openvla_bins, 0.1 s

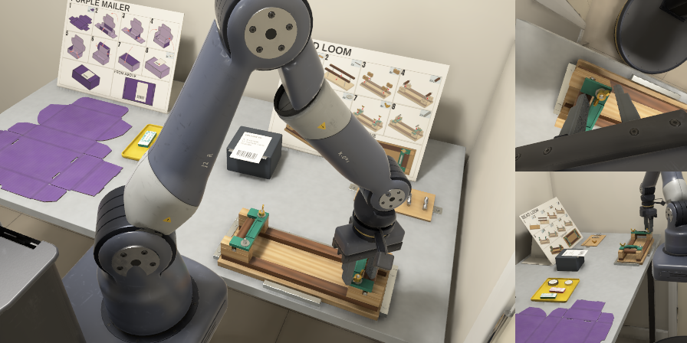R 188 190 868, -2 77 64, -95 18 -25, 39. Base. Camera 789, 2 -77 -64

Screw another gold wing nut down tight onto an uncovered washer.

129 128 128 129 94 99 91 128 128 128
